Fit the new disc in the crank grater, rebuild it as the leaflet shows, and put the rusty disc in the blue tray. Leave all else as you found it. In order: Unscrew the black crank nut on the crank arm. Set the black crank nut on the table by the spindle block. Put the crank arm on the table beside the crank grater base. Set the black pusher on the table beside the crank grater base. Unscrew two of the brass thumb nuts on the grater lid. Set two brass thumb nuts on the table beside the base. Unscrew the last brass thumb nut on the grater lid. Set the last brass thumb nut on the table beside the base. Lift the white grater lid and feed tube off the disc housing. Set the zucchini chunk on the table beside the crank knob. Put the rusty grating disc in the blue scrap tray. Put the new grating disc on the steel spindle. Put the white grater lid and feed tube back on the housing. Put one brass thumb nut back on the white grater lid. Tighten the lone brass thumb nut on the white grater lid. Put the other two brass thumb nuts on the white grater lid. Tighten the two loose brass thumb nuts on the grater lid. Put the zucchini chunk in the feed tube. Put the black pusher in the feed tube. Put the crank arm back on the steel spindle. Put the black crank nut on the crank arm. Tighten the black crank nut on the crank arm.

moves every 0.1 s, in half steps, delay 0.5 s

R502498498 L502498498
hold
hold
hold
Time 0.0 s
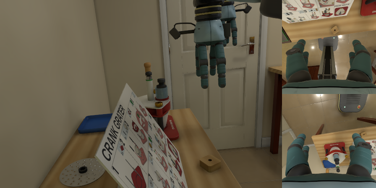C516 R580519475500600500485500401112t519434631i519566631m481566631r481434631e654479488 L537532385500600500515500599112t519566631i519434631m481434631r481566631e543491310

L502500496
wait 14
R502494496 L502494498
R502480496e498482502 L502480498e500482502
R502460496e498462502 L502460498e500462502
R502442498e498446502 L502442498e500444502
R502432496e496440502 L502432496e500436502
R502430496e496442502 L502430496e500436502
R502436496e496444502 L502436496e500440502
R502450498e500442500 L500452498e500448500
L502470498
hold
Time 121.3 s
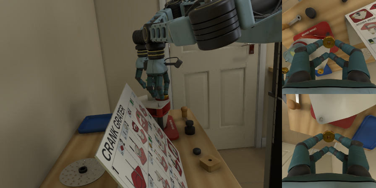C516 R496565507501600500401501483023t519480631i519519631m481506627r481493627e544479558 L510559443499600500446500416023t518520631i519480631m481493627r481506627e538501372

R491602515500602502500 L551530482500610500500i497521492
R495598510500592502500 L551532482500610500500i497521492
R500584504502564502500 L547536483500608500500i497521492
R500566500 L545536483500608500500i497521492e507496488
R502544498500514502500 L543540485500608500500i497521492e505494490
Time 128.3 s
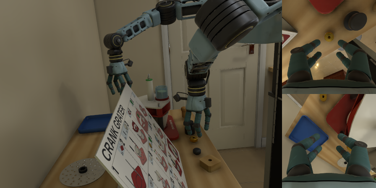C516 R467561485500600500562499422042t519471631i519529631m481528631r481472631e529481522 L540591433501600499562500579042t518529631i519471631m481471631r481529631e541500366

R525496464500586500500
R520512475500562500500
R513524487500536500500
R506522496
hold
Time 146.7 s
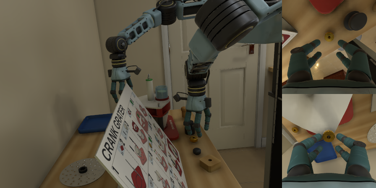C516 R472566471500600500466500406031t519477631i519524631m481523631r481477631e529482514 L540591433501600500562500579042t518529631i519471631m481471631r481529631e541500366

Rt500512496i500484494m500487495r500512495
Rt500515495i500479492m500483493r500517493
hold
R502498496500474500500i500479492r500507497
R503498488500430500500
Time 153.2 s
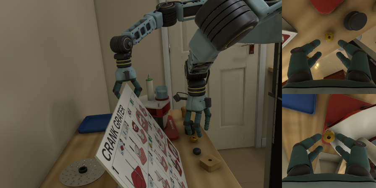C516 R476566465500600500600500504035t519474631i519526631m481526631r481475631e529485515 L540591433501600499562500579042t518529631i519471631m481471631r481529631e541500366

R492498524500656500500
R496498526500656500500
R500498526500648500500
R503498518500608500500
R505498510500562500500
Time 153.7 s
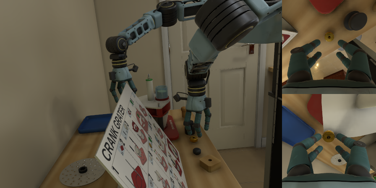C516 R472566467500600499553499415035t519474631i519526631m481526631r481475631e529484512 L540591433501600500562500579042t518529631i519471631m481471631r481529631e541500366

hold
hold
hold
hold
Rt500510500i500495500m500490500r500505500
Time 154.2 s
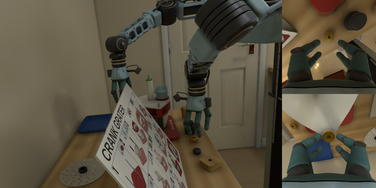C516 R472566471500600499470499405035t519474631i519526631m481526631r481475631e529482514 L540591433501600500562500579042t518529631i519471631m481471631r481529631e541500366

hold
Rt500505500i500495500m500495500r500505500
Rt500498500i500495500m500496500r500505500
Rt500501500i500499500m500500501r500503500
Rt500508498i500493498m500493498r500507498
Rt500513496i500486495m500486495r500513495
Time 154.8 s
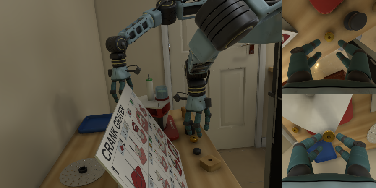C516 R472566471500600499466499406029t519479631i519524631m481522631r481477631e529482515 L540591433501600500562500579042t518529631i519471631m481471631r481529631e541500366

Rt500516494i500481493m500482492r500517493
R502498496500476500500
R501498488500430500500t500515494i500480492
R501498480500386500500t500515495m500493497
R504498476500358500500
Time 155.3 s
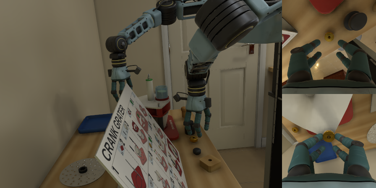C516 R472566471500600499467499406025t519480631i519521631m481514630r481484630e529482515 L540591433501600500562500579042t518529631i519471631m481471631r481529631e541500366

R510498475500346502500
R516498477500344502500
R519498479500342500500
R523498484500342500500
R527498488500342500500
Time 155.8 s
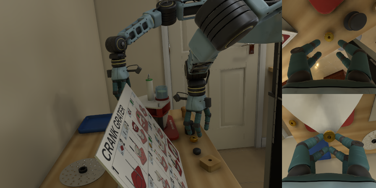C516 R471566469500600499503499400023t519481631i519521631m481505627r481493627e529484513 L540591433501600499562500579042t518529631i519471631m481471631r481529631e541500366

R528498494500344500500
R530498500500344500500e501494518
R530498506500344500500e500494522
R527498510500342500500e500492522
R525498516500342500500
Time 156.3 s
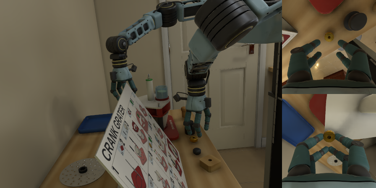C516 R474566465500600500589499455023t519481631i519520631m481505627r481493627e529485513 L540591433501600500562500579042t518529631i519471631m481471631r481529631e541500366

R521498519500342500500
R516498523500342500500
R510498525500342500500
R506498526500344500500
R500498526500344500500
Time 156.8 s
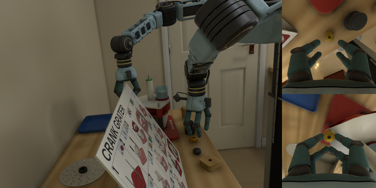C516 R479566465500600500583500556023t519481631i519520631m481505627r481493627e529484518 L540591432501600500562500579042t518529631i519471631m481471631r481529631e541500366

R494498526500344500500
R488498523500342500500
R484498521500342500500
R481498517500342500500
R479498511500342500500
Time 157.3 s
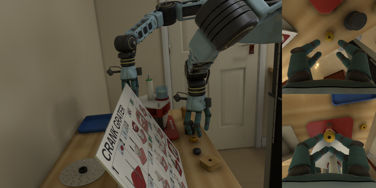C516 R481566469500600500491500600023t519481631i519521631m481505627r481493627e529484523 L540591433501600500562500579042t518529631i519471631m481471631r481529631e541500366

R478498504500342500500
R476498500500342502500
R480498497500368502500e498508478
R488498497500414502500e495502480
hold
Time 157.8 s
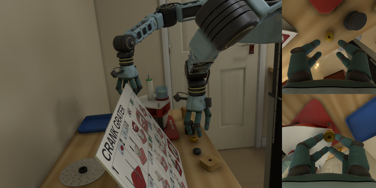C516 R478566473500600500408500540023t519481631i519521631m481505627r481493627e530486525 L540591433501600500562500579042t518529631i519471631m481471631r481529631e541500366

hold
R502498500500496500500
hold
hold
R502498500500502500500t500511497i501484495m500495498r500505498
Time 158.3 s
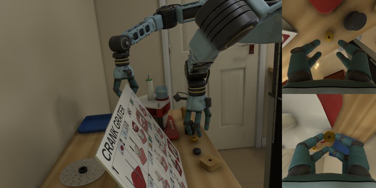C516 R474566473500600500411500454023t519481631i519521631m481505627r481493627e529487522 L540591433501600499562500579042t518529631i519471631m481471631r481529631e541500366

Rt500504499i500495498m500498499r500502499
R502498500500504500500t500499500i500501500m500501500r500499500
R504498500500506500500t500497500i500503500m500503500r500497500
R504498500500510500500t500495500i500505500m500505500r500495500
R506500500500522500500t500494499i500507500m500514502r500488502
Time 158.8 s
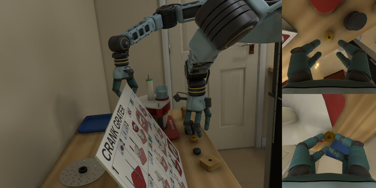C516 R474566473500600500413500451023t519481631i519521631m481505627r481493627e529487522 L540591433501600500562500579042t518529631i519471631m481471631r481529631e541500366

R512500503500558500500t500496499i500503500m500515503r500487503
R520500505500600500500t500499500i500500501m500513503r500489503
R524498504500632500500i500499500m500508502r500493502
R526498500500646500500i500499500m500505501r500496501
R525498494500652500500
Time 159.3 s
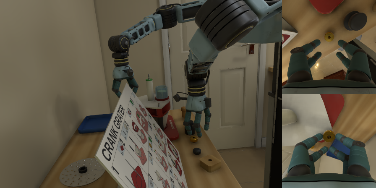C516 R474565473500600500410500456034t519475631i519526631m481511628r481487628e529487522 L540591433501600500562500579042t518529631i519471631m481471631r481529631e541500366

R525498490500654500500
R521498485500654500500e497490492
R519498481500654500500r500499500
R514498479500654500500
R510498477500654500500
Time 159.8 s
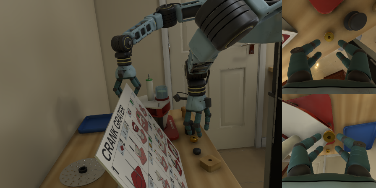C516 R478565473500600500406500534036t519474631i519526631m481525631r481476631e530486525 L540591433501600500562500579042t518529631i519471631m481471631r481529631e541500366

R504500476500654500500
R500500476500654500500
R494498477500654500500
R489498479500654500500
R485498483500654500500
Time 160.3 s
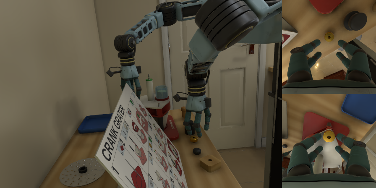C516 R481565470500600500483500599036t519474631i519526631m481525631r481475631e529484523 L540591433501600500562500579042t518529631i519471631m481471631r481529631e541500366

R483500487500654500500
R480500493500654500500e498502466
R480498497500654500500
R480498503500654500500
R479498507500654500500
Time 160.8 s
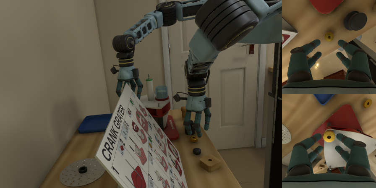C516 R479565465501600500577500564036t519474631i519526631m481525631r481475631e529484518 L540591433501600499562500579042t518529631i519471631m481471631r481529631e541500366

R481498513502654500500
R483498517502654500500
R486498521502654500500
R492498524500654502500
R496498524500654502500
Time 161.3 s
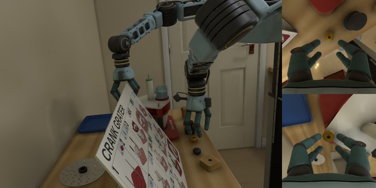C516 R475566465501600499594499466036t519474631i519526631m481525631r481475631e529485513 L540591433501600500562500579042t518529631i519471631m481471631r481529631e541500366

R502498524500646502500
R503498518500606500500
R503498510500562500500
hold
hold
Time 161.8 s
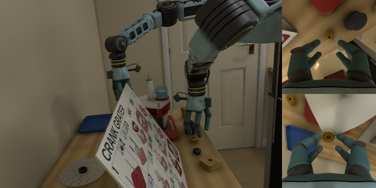C516 R472566468500600500517500401036t519474631i519526631m481525631r481475631e529484513 L540591433501600500562500579042t518529631i519471631m481471631r481529631e541500366

hold
hold
Rt500505500i500495500m500496500r500509500
hold
Rt500505500i500495500m500496500r500504500
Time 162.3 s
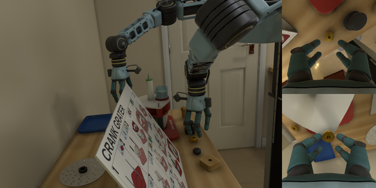C516 R472565470500600500470500405036t519474631i519526631m481525631r481475631e529483514 L540591433501600500562500579042t518529631i519471631m481471631r481529631e541500366

Rt499500500i500495500m500496500r500504500
Ri500498500m500496501
Ri500500499m500496500
Rt500504499i500495498m500498499r500502499
Rt500509497i500488496m500491496r500509496
Rt500514496i500481494m500485494r500516494
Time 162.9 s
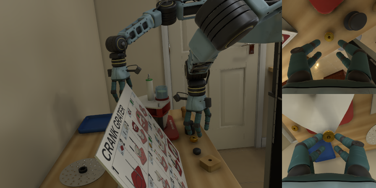C516 R472565470500600500470500405028t519478632i519522631m481521631r481482631e529483514 L540591433501600500562500579042t518529631i519471631m481471631r481529631e541500366

Rt500514495i500479492m500485494r500516493
R502498498500474500500i500479492
R503498490500430500500r500506497
R503498482500386500500
R506498478500360500500
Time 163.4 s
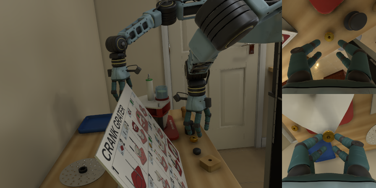C516 R472566470500600500470500405025t518479631i519520631m481511628r481491628e529483514 L540591433501600500562500579042t518529631i519471631m481471631r481529631e541500366

R512498477500350500500
R516498479500346500500
R519498481500344500500e502500496
R523496486500344500500
R525496490500344500500
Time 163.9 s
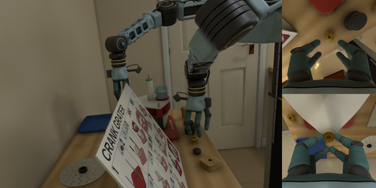C516 R472566468500600500517500402024t518480630i519520631m481507627r481495626e529484513 L540591433501600500562500579042t518529631i519471631m481471631r481529631e541500366

R526498496500344500500
R526498500500344500500
R528498506500344500500
R525498510500346500500
R523498514500346500500
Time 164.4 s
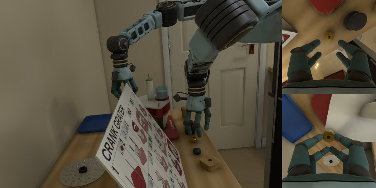C516 R475566465500600500594500466024t518480630i519519631m481507627r481495626e529484513 L540591433501600500562500579042t518529631i519471631m481471631r481529631e541500366

R519498517500344500500
R515496521500344500500
R510496523500344500500
R504498524500344500500
R500498524500344500500e501498514
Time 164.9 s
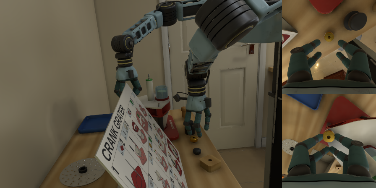C516 R479566466500600500576500565024t518480630i519520631m481507627r481495626e529484518 L540591433501600500562500579042t518529631i519471631m481471631r481529631e541500366

R494498524500344500500e499502508
R490498521500344500500
R487498519500344500500
R483498515500344500500
R481498511500344500500
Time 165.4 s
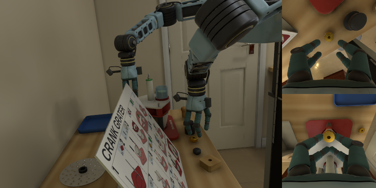C516 R481565470500600500480500598024t518480630i519520631m481507627r481495626e529484524 L540591433501600500562500579042t518529631i519471631m481471631r481529631e541500366

R480498505500344500500
R478498500500344500500
R482498497500370500500
R490498497500414502500
hold
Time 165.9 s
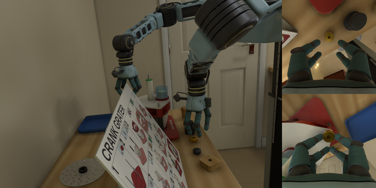C516 R478565473500600500405500531024t518480630i519520631m481507627r481495626e530486525 L540591433501600499562500579042t518529631i519471631m481471631r481529631e541500366

hold
hold
hold
hold
R502494500
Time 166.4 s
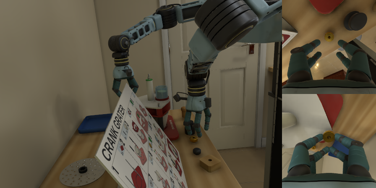C516 R474565473500600500411500455024t518480630i519520631m481507627r481495626e529488522 L540591433501600500562500579042t518529631i519471631m481471631r481529631e541500366

R502490500
R502486500t500512496i500478491
R504486500
hold
hold
hold
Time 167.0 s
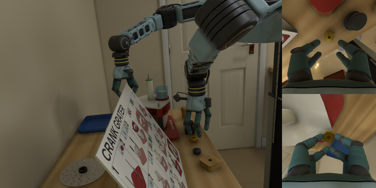C516 R474565473499600500411499454024t518480630i519520631m481507627r481495626e529487522 L540591433501600500562500579042t518529631i519471631m481471631r481529631e541500366

hold
R502482504500502500500 L506480506500496502500t500512500i500488500m500488500r500512500
R499470510500506500500 L509456515500490502500
R495468536500518500500 L514424533500480502500
R491482566500530500500 L512402551500474500500m500495500r500505500
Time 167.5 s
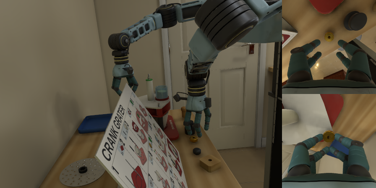C516 R474563473499600500411499454024t518480630i519520631m481507627r481495626e529487523 L540591433501600500562500579042t518529631i519471631m481471631r481529631e541500366

R493502594500542498500 L503386566500468500500e473462536
R496518610500548498500 L489382575500466500500e471460546
R508532615500552498500 L472384578500466500500e470458554
R520540614500552500500e525504574 L456388579500466500500e472458560
R535548607500552500500 L440396578500464500500
R549552598500552500500 L426402577500464500500
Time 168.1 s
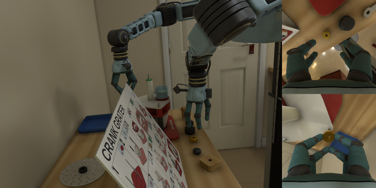C516 R473559479499600500407499463024t518480630i519520631m481507627r481495626e530484528 L542580438500600500553500585065t518541631i519460631m481460631r481540631e538496368

R562556589500554500500 L413412574502464500500
R573560575500554500500 L401424569502466500500
R584562562500554498500 L393440565502466500500
R593562551500552498500 L392458559502468502500
R600562537500552498500 L405486545500470502500
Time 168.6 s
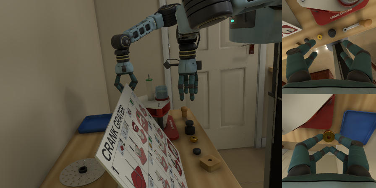C516 R475567501500600500400500497024t518480630i519520631m481507627r481495626e536485544 L534558453500600499532501595066t518541631i519459631m481459631r481541631e533488379

R602562527500552500500 L426510533500476502500
R605562513500554500500 L453530517500484502500
R604562505500552498500 L475538506
R588560498500546498500e519518515 L492530499
R569558495500536498500 L500518498502498502500
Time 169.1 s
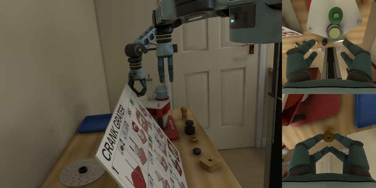C516 R490579515500600500406500533024t518480630i519520631m481507627r481495626e544488557 L514545466501600500509500600066t518541631i519459631m481459631r481541631e531484393

R540554495500524500500
R520548495500512500500
R508538499
R504526498
R504514498
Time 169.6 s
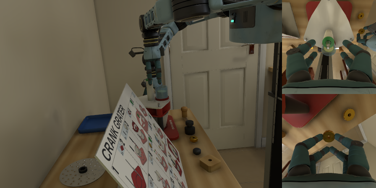C516 R509592518500600500422500563024t518480630i519520631m481507627r481495626e550491563 L506550470500600499500501600066t518541631i519459631m481459631r481541631e531486398

R502506498
hold
hold
hold
hold
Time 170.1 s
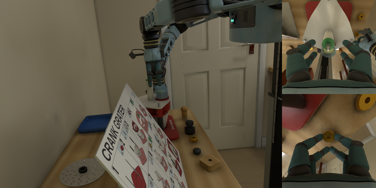C516 R512600517501600500427501569024t518480630i519520631m481507627r481495626e550495561 L506551470500600500499500600066t518541631i519459631m481459631r481541631e531487398

hold
hold
Rt500511497i501477490
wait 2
Rt500506499i500489497m500497499r500503499 L502514496
Rt500501499i500501500m500501500r500501500 L502528494
Rt500499499i500503500m500502500r500498500 L502540494
Rt500497499i500504500m500504500r500496500 L502540496
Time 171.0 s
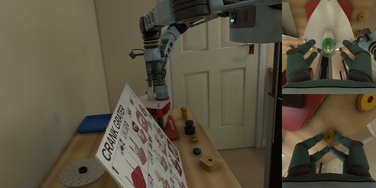C516 R512601517501600500427500568024t518479631i519519631m481507627r481495626e549495561 L506551470500600500499500600066t518541631i519459631m481459631r481541631e531487398

Rt500491500i500509500m500513502r500484502 L502534496
Rt500491500m500516503r500482503 L502526498
Rt500497501i500505500m500514503r500484503 L502516498
Rm500509502r500489502
R502496496m500506501
